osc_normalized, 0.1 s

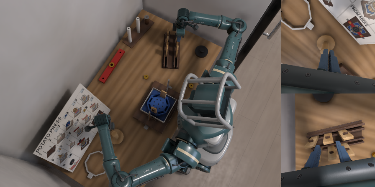R 376 -436 142, 1 1 -100, -42 91 1, 42. L 439 272 152, -1 1 -100, 51 -86 -1, 5. Base. Camera 97 436 1607, 19 -28 -94, -87 -50 -3

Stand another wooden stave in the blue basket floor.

[0.000, -0.001, -0.019, -0.004, 0.005, -0.008, 0.24, 0.000, 0.000, 0.000, 0.000, 0.000, 0.000, 0.87, 0.000, 0.000, 0.000]
